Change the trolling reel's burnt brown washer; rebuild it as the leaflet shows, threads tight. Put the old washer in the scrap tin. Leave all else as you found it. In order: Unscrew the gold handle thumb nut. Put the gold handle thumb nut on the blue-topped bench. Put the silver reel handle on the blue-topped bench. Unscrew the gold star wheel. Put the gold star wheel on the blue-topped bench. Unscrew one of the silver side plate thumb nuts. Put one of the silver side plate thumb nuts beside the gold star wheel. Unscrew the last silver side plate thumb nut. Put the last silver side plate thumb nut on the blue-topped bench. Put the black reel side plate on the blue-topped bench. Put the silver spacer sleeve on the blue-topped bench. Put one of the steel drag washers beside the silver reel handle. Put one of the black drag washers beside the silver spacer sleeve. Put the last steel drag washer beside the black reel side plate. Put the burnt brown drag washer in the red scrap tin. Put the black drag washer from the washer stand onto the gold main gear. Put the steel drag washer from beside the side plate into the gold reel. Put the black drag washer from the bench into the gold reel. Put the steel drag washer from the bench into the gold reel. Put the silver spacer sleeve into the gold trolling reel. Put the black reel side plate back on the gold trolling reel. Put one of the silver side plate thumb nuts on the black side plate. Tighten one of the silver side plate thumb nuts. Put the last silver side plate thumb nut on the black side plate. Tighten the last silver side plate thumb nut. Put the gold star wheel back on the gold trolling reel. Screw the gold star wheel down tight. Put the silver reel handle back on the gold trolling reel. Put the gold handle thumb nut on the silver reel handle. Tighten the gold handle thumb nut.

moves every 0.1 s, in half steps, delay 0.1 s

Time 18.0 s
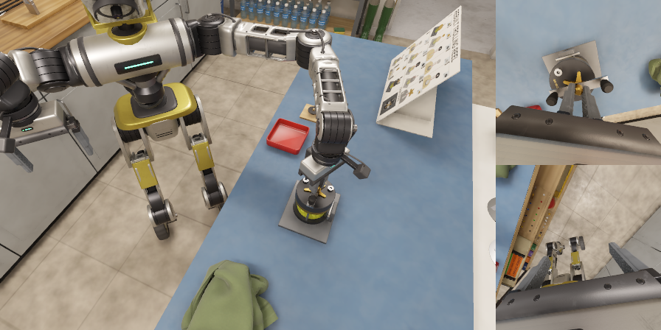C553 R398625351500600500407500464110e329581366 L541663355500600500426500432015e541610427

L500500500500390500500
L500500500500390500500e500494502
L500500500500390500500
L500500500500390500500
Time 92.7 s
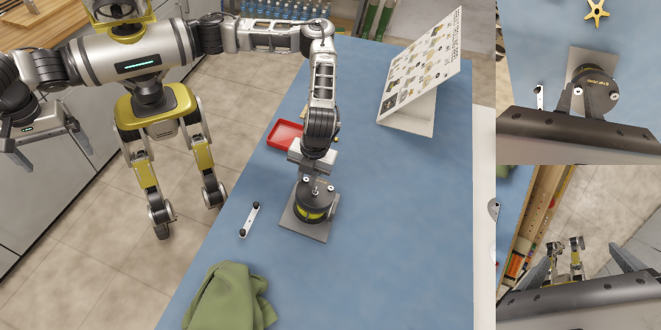C553 R398625351500600500407500464110e329581366 L536671366500600500585500447022e545610437

L500500502500612500500
L500500500500612500500
L500500500500610500500e500500500
L500500500500610500500
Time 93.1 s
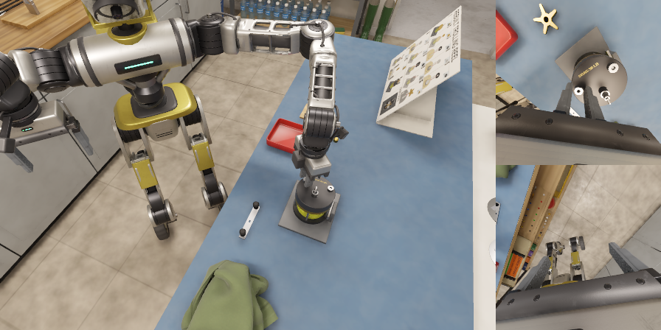C553 R398625351500600500407500464110e329581366 L536671366500600500517500401022e545610437

L500500500500612500500
L500500500500612500500e500502500
L500500500500612500500
L500500500500612500500
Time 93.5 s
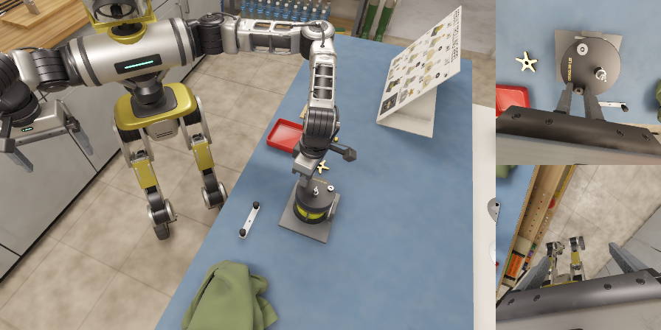C553 R398625351500600500407500464110e329581366 L536671366500600500437500423022e545611437

L502500502500612500500e500498500
L502500500500610500500
L500500500500610500500
L500500500500612500500
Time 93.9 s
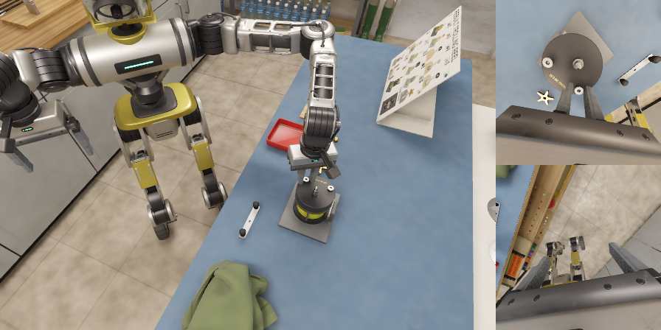C553 R398625351500600500407500464110e329581366 L536671366500600500400500497022e545611438

L500500500500612498500e500500500
L500500500500612498500
L500500500500612500500
L500500500500612500500e500500500
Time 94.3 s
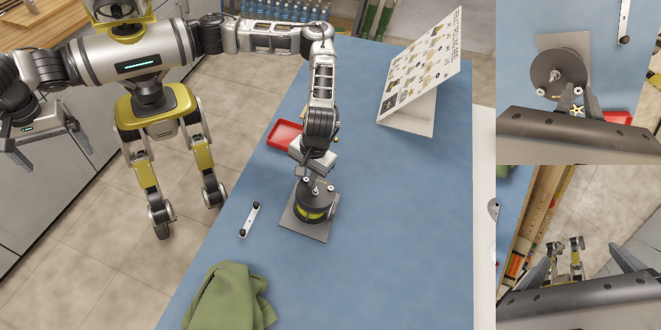C553 R398625351500600500407500464110e329581366 L536671366501600500433500574022e545612438

L500500498500612500500
L500500498500612500500
L500500500500602500500e500500500
L500500500500562500500
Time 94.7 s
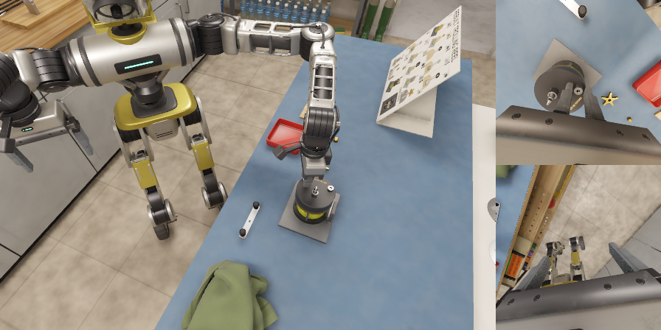C553 R398625351500600500407500464110e329581366 L536671366500600500512500599022e545612438

L500500500500522500500
hold
hold
L500500500500500500487
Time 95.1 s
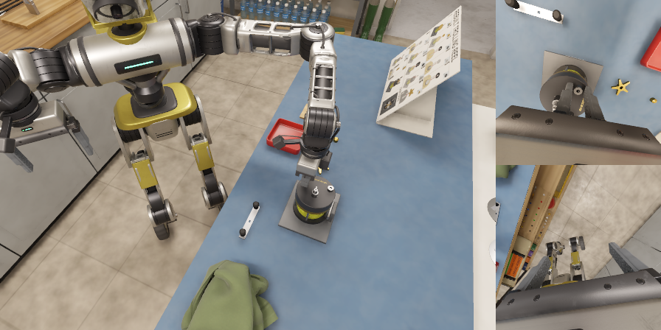C553 R398625351500600500407500464110e329581366 L536671366500600500540500592022e545612438

hold
hold
hold
L500500500500492500500
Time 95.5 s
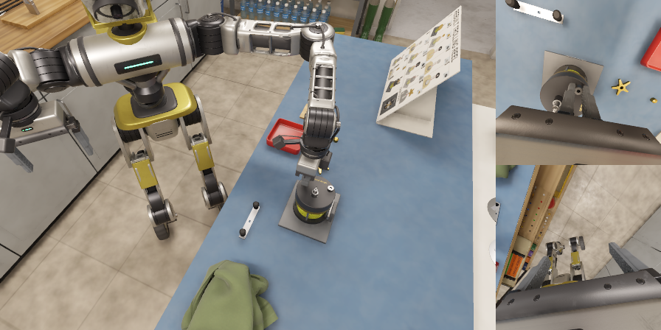C553 R398625351500600500407500464110e329581366 L536671366500600500540500592014e545612438

L500500500500452500500
L500500502500410500500e500492502
L500500502500392500500
L500500502500388500500
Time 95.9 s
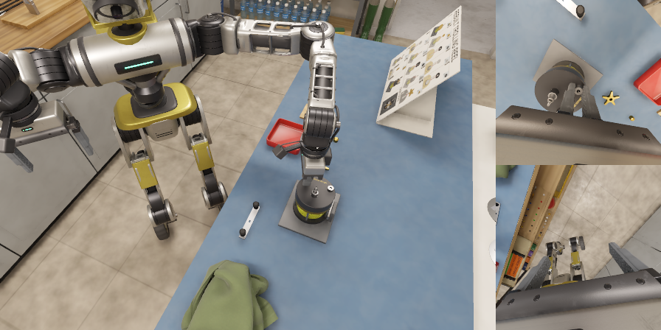C553 R398625351500600500407500464110e329581366 L536671366500600500494500600014e545611438

L500500502500388500500
L500500502500390500500
L500500500500390500500e500496502
L500500500500388500500
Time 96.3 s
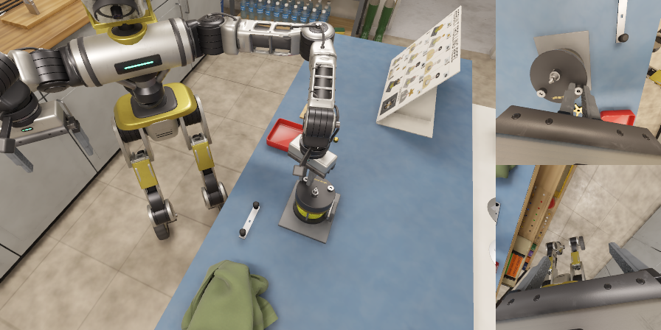C553 R398625351500600500407500464110e329581366 L536671366500600500421501561014e545612438

L500500500500388500500
L500500500500388500500e500494502
L500500500500388500500
L500500500500388500500
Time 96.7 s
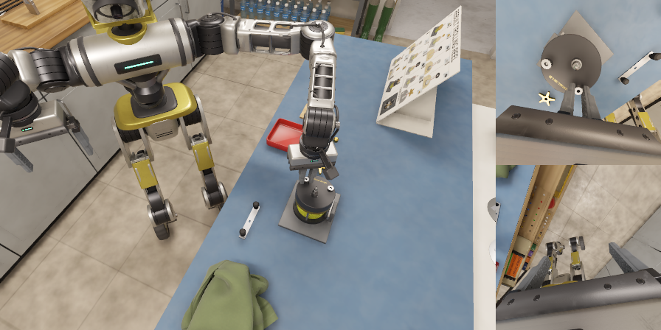C553 R398625351500600500407500464110e329581366 L536671366500600500402500480014e545611437

L500500500498388500500
L500500500498390500500e500492502
L500500500500390502500
L500500500500388502500
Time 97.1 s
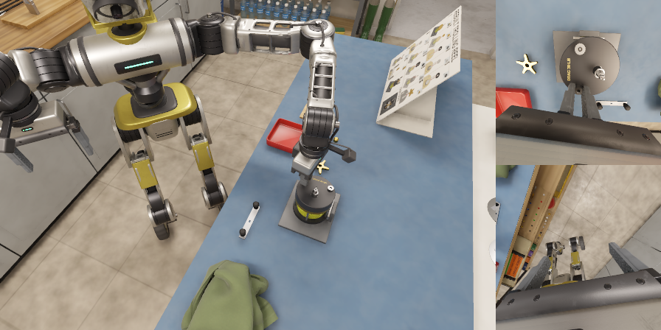C553 R398625351500600500407500464110e329581366 L536671366500600500460500408014e545610437

L500500500500388500500
L500500500500388500500e500496502
L500500500500388500500
L500500500500388500500
